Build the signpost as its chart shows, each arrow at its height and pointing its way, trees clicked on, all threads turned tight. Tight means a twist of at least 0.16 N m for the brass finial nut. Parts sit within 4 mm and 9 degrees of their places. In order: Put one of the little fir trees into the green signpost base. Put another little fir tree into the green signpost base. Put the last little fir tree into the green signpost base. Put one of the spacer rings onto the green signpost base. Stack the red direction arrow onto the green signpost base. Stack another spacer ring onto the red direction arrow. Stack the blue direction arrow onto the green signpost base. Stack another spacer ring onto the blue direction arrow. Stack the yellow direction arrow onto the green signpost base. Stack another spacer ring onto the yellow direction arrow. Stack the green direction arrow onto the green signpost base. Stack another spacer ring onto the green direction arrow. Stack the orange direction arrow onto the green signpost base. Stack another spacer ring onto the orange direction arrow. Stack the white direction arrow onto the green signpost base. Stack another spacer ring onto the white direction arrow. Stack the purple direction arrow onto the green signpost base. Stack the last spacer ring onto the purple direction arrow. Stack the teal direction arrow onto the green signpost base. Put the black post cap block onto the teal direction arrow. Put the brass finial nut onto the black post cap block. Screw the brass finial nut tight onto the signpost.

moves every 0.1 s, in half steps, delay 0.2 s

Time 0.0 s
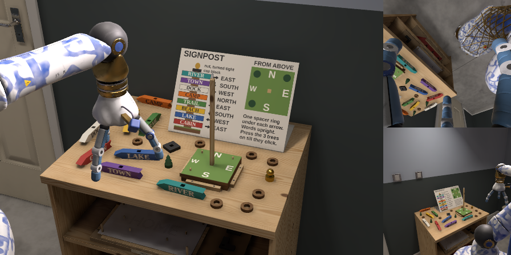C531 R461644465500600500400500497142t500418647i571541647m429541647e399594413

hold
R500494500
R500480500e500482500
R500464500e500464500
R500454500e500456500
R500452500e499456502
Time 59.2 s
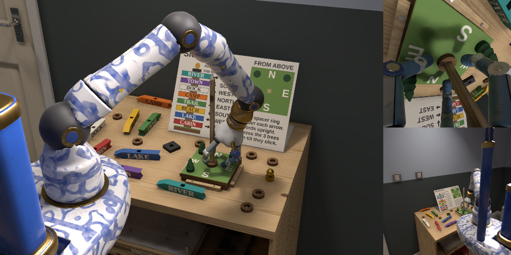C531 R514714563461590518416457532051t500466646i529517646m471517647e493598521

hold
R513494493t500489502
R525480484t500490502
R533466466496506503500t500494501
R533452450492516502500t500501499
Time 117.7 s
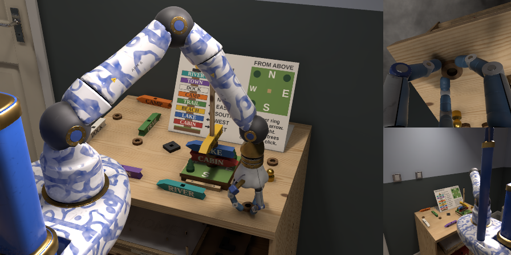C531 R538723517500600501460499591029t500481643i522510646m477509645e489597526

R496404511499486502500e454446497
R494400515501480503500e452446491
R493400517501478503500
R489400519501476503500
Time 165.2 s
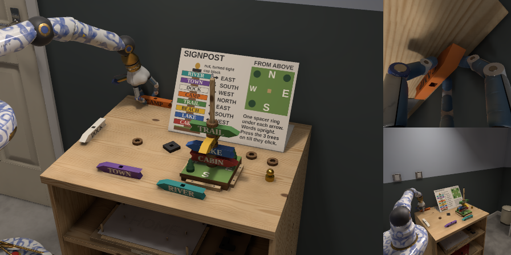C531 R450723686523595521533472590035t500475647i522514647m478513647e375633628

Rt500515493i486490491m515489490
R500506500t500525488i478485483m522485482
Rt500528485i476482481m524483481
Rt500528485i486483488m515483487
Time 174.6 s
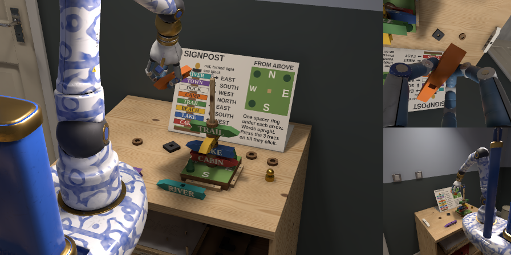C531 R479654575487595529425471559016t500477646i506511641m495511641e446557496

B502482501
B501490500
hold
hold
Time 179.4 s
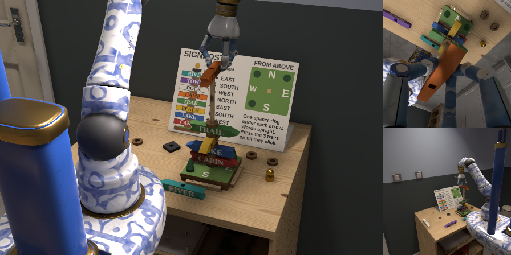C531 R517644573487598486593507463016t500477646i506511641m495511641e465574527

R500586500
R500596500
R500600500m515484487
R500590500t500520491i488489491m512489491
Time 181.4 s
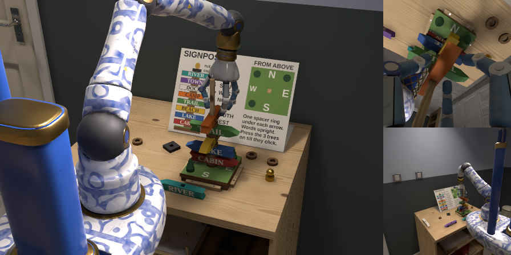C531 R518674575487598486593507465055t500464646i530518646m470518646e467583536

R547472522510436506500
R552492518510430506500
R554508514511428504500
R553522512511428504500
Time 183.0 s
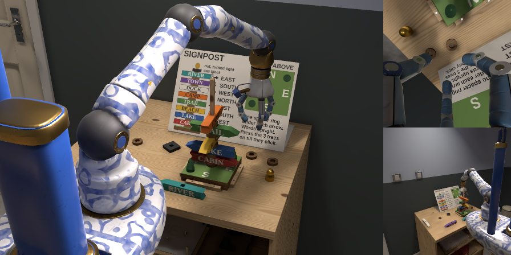C531 R547694583496600497483502598056t500464646i531518646m469518646e495598534

R498560499505440496500
R499552497504462497500
R498538499503486499500
R500520500
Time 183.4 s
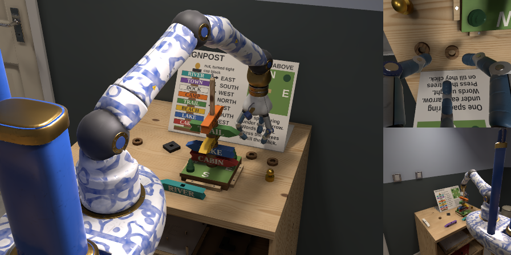C531 R547708583499600500440500580056t500464646i531518646m469518646e499601533

hold
hold
hold
R500514500
R500528500
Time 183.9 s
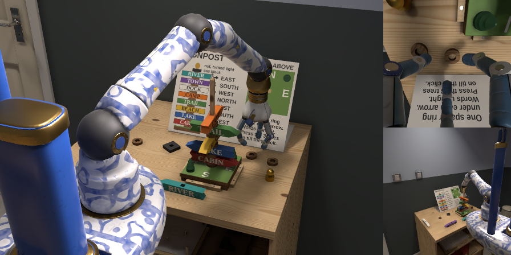C531 R547711583499600500438499578056t500464646i531518646m469518646e500604534

R500540500e501526514
R498546499e501530514
R498542499
R501534498t500503500i498499500m502499500
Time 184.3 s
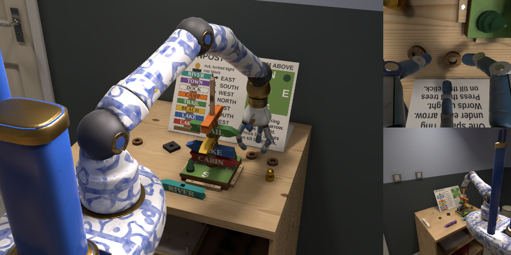C531 R547717583499600500438499578056t500464646i531518646m469518646e500607535

R500524500t500508500i493496500m507496500
R500512500t500512500i490494500m510494500
R500504500t500506500i496498500m505498500
Rt500504499i495497499m505497499
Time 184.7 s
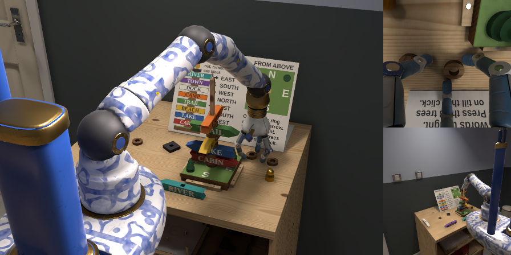C531 R547725582499600500438499578050t500467646i529516646m471517646e502612537

Rt500505498i491495497m509495497
Rt500507497i489494495m511494495
Ri490495496m510495496
hold
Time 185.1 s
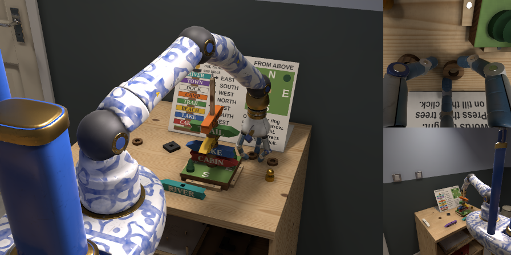C531 R547725582499600501438499578035t500475646i523512646m477512646e502613537

R500500500
hold
hold
hold
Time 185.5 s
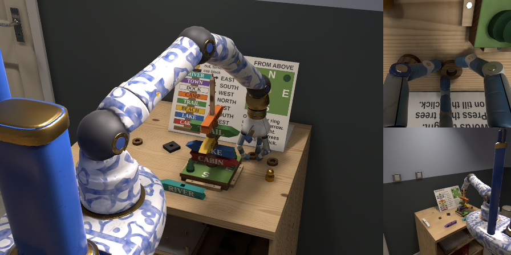C531 R547725582499600501438499578029t500481643i523509645m478509645e502613537

hold
R500484500
R498462499
R497432498500498500500
R495410497
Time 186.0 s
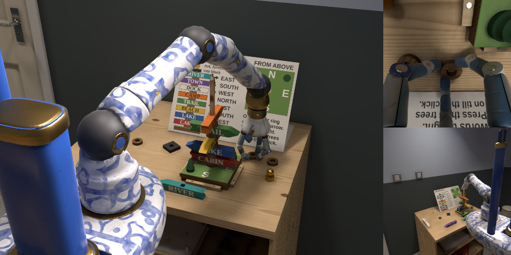C531 R547724583499600501438499578029t500481643i523509645m478509645e501612536

R493396496499494502500
R491392492499492502500
R487392490499492502500
R483392490501490503500
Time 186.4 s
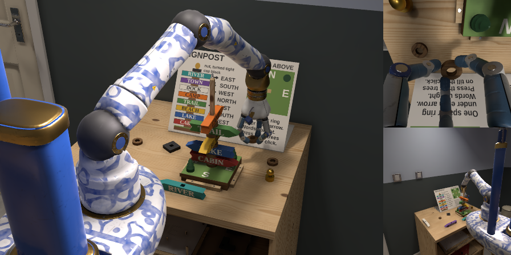C531 R546706582499600501436499577029t500481643i523509645m478509645e498599532

R483392490501490503500
R482394487499492502500
R478396486499490502500
R474396485501490503500
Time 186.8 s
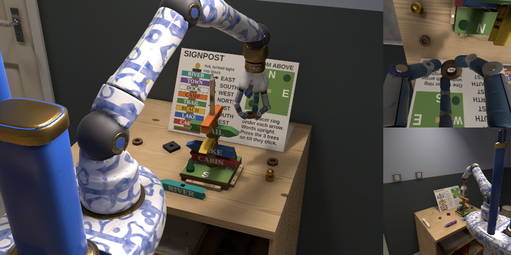C531 R543682580498600502431497572029t500481643i523509645m478509645e492585525

R473396483501492503500
R470398481501492503500
R464398478501490503500
R461404476499490502500
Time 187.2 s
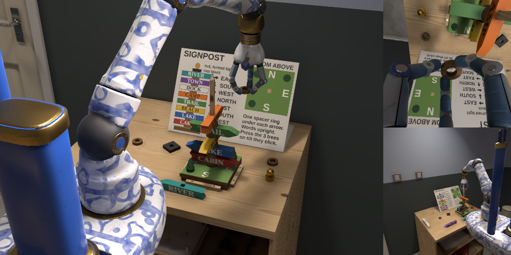C531 R537659577498600503426496567029t500481643i523509645m478509645e486575517

R452408471499490502500
R443418466501490503500
R439442461
R438466463499496502500
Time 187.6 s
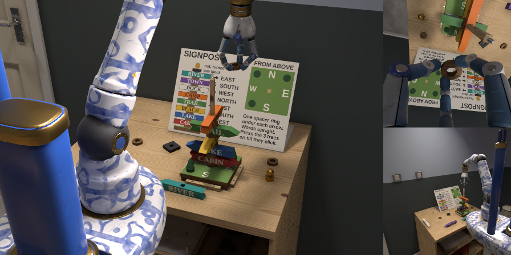C531 R528638571497600503421495561029t500481643i523509645m478509645e478566507

R451490473
R468504480
R484506488
R495502497
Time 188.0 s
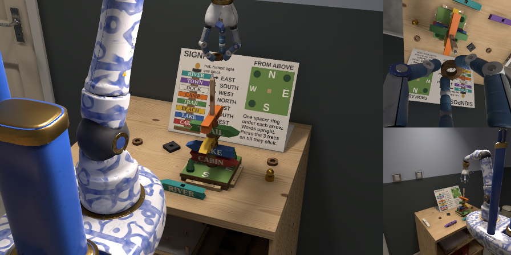C531 R516630564496600504419495559029t500481643i523509645m478509645e468559497

hold
hold
hold
R500500500
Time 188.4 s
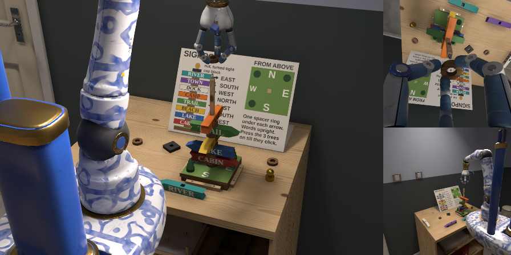C531 R514631562496600503419495559029t500481643i523509645m478509645e467559495

hold
R499508502502500501500
R499516502503500504500
R499526502
R499532502
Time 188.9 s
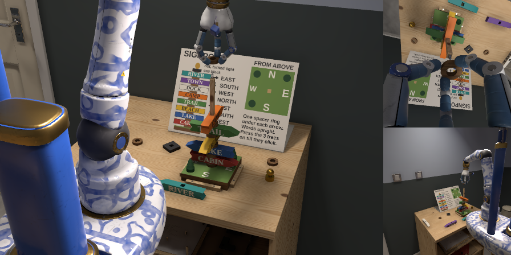C531 R514632562495600504419494559029t500481643i523509645m478509645e467559496

R499536502
R500538500
R500538500
R500538500502500501500
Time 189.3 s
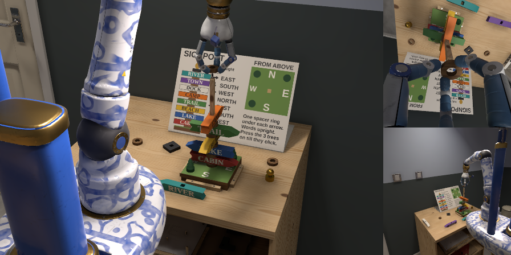C531 R514639563494600504419493559029t500481643i523509645m478509645e468559497

R501540498505500507500
R502542497510500515500
R504544497516500520500
R504548497519500527500
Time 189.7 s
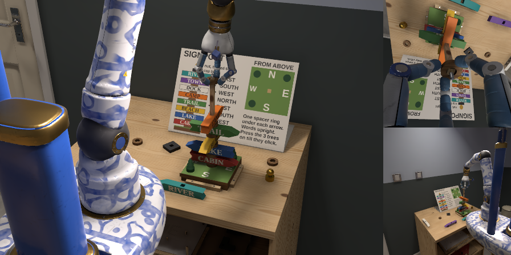C531 R514648563490599507420488558029t500481643i522509645m478508645e470560498

R504548497519500527500
R504552497519500527500e541518514
R502562497516500520500
R501574498m509499497
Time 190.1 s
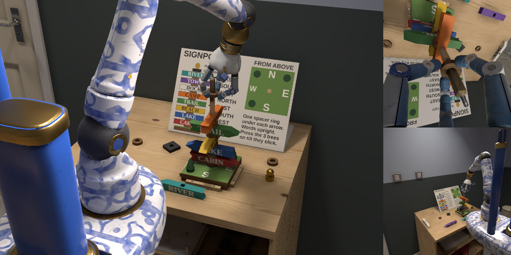C531 R514659563472594520424465555029t500481643i522509645m478508645e477563500

R500562500t500498501i494500498m506500498
R500542500500500500500t500492502i500504500m500504500
R500520500t500487503i505507501m494507501
Rt500489502i506507501m494508501
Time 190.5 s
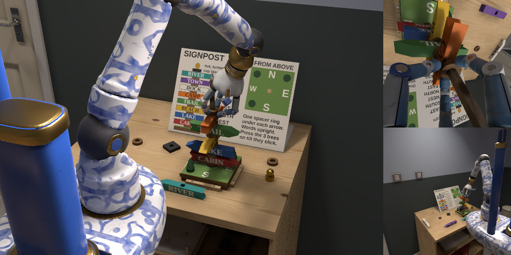C531 R514672563465590525427457553030t500480644i523509645m477508645e485567504

Ri506506501m494507501
Ri505504501m495505501
Ri502501501m498502501
Rm500500501
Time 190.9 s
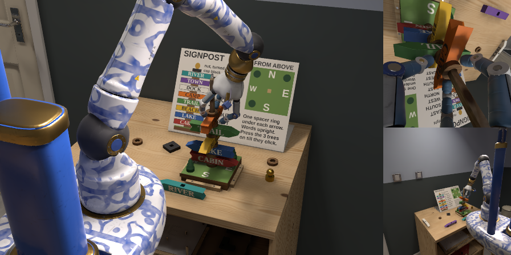C531 R514674563465590525427457553049t500468646i528517646m472516646e486568504

Ri499499500m501499500
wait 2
R505490496
R508478493
R498466492
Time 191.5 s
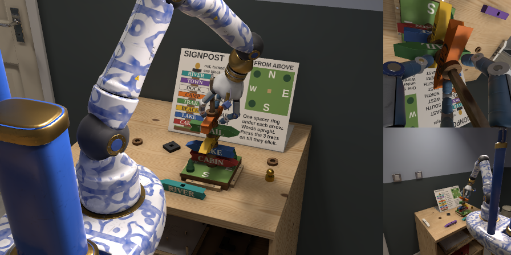C531 R514674563465590525427457553050t500467646i529517647m471517647e486568504

R481456496t500498500i501501500m499501500
R453446501
R429444504
R414448507i501500500m499500500
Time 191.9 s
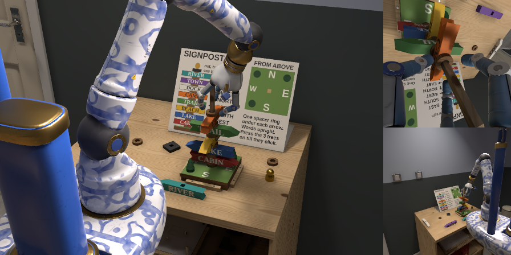C531 R512665562465590525427457553052t500466646i529517647m471517647e483565501

R405458511
R400472515502498497500
R398484518502496492500
R398496523502494488500
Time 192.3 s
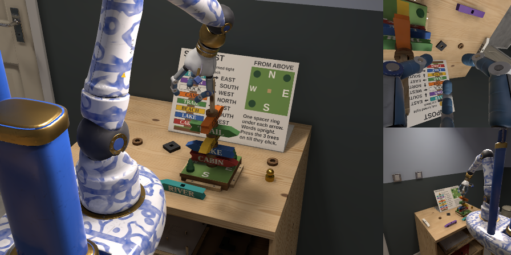C531 R492655563466591525426458553053t500465646i530517647m470517647e469559494

R398508525502494485500
R399518528502494485500
R403526530502494485500
R406532532502494485500
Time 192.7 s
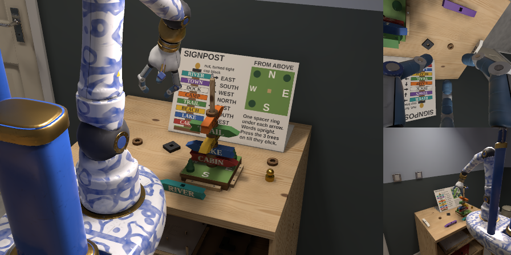C531 R470656568475593525420465550054t500465646i530517647m470517647e459556488

R408536533502494485500
R410542534503494483500
R413544536503494483500
R413546540502494485500
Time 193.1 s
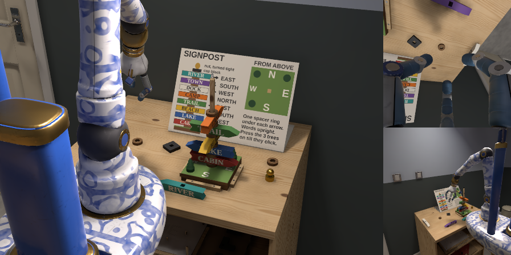C531 R449664575486596524415475546054t500465646i530517647m470517647e456556492

R418548543502494485500
R422550545502494485500
R422552548502494485500
R427552553501494482500
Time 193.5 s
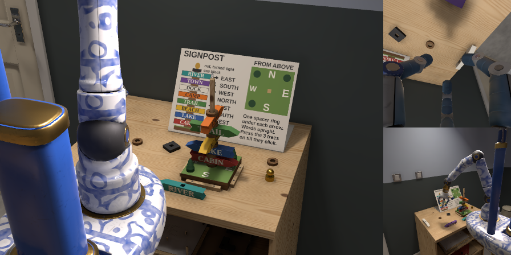C531 R431674584497597524410486542054t500465646i530517647m470517647e451561506

R433552558501494482500e426552566
R438554566503494483500
R445554570502494485500
R456554574501496487500
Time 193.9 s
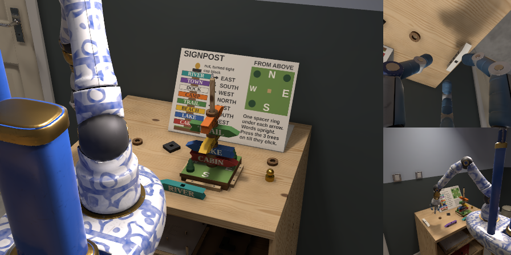C531 R415686596508597524407498537054t500465646i530517647m470517647e438571522

R465554579502496492500
R476558571502498497500
R485560558
R495552538
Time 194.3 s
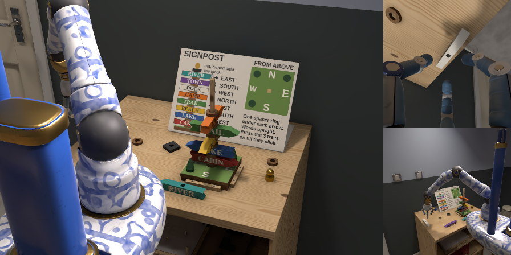C531 R405698612515596524406506534054t500465646i530517647m470517647e426588536

R500540516
R504524505
hold
hold
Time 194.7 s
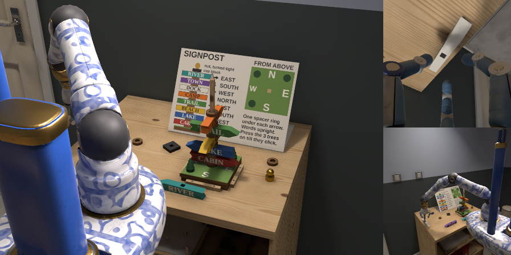C531 R403709619515596524406506534054t500465646i530517647m470517647e423600544

hold
R503512499
R503528499
R500540500
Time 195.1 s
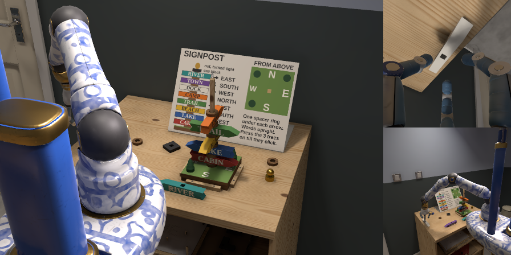C531 R404709619515596525406506534054t500465646i530517647m470517647e423601544

R500546500
R500542500
R500534500t500502500i497499500m502499500
R500522500t500508500i492496500m507496500
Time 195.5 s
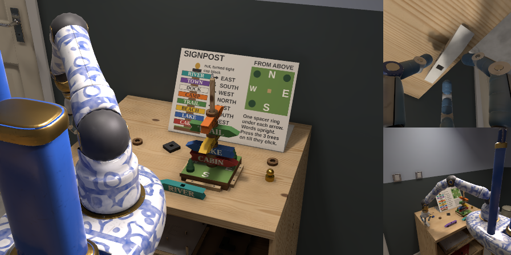C531 R404719619515596524406506534054t500465646i530517647m470517647e422606546

R501512498t500511500i489494500m510494500
R501506498t500511500i489494500m511494500
R501506498t500511500i489493500m511494500
R500506500t500501500m506497500
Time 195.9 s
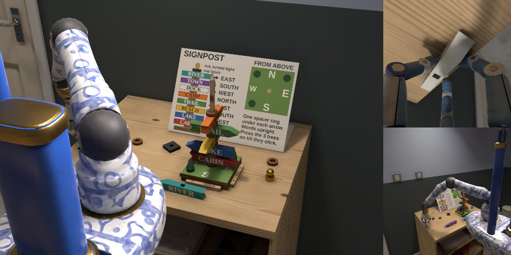C531 R404723619515596525406506534037t500474646i522513647m477513647e421609547

Rt500510495i490492493m509493494
R502504501t500520489i481485485m518486486
Rt500528485i476482480m524482481
Rt500527485i483483485m518483485
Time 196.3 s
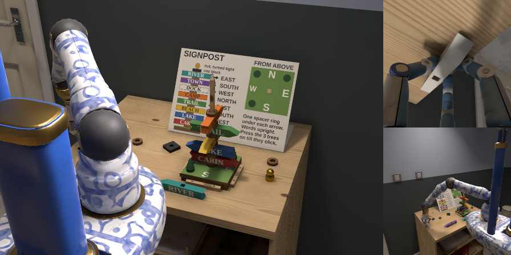C531 R404724619515596525406506534023t500475647i513511645m486511645e421610547

Rt500528485i491482490m510483490
Rt500525486i493482491m509482490
Ri493481491m508481491
R500496500t500526486i494481491m507481491
R500482500i495480492
